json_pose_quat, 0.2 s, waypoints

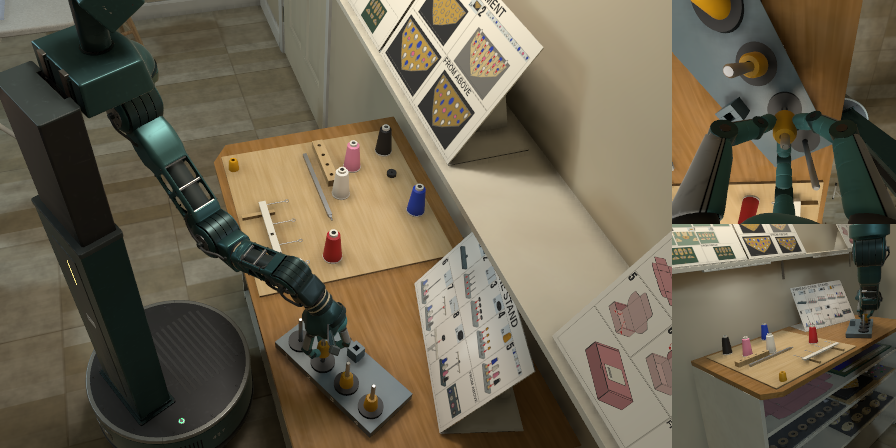R 146 -576 98, 0 -2 -100, -52 85 -1, 22, tips 0 -19 152, 18 10 151, -17 10 151. Base. Camera -442 -1184 1440, 48 48 -74, 74 -68 4
{"arm": {"position": [0.146, -0.576, 0.098], "rotation": [0.004, 0.271, -0.963, 0.008], "gripper": 0.022, "thumb": [0.000, -0.019, 0.152], "index": [0.018, 0.010, 0.151], "middle": [-0.017, 0.010, 0.151]}, "base": [0.000, 0.000, 0.000]}

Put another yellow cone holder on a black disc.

{"arm": {"position": [0.146, -0.578, 0.068], "rotation": [0.005, 0.271, -0.962, 0.010], "gripper": 0.008, "thumb": [0.000, -0.008, 0.147], "index": [0.002, 0.002, 0.142], "middle": [-0.003, 0.005, 0.145]}}
